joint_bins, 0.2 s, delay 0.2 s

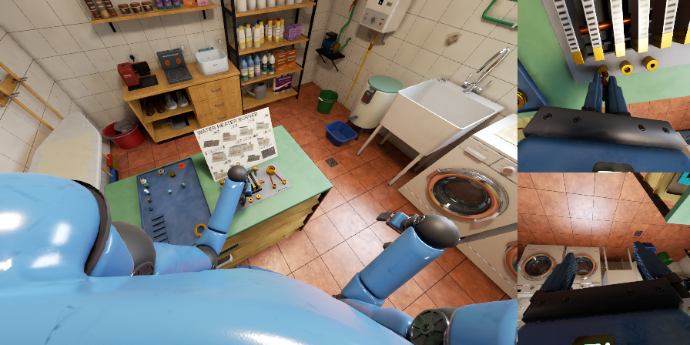R joints 32 -2 139 0 -111 0, 390 -410 1106, 37 -23 -90, 53 85 1, 94. L joints -6 2 105 0 -107 -156, 445 179 940, 0 0 -100, 32 -95 0, 12. Torso joints 803. Base. Camera 100 16 1718, 55 13 -82, 23 -97 0

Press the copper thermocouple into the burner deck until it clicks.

128 128 128 128 128 128 255 129 128 125 128 131 127 0 128 128 128 128
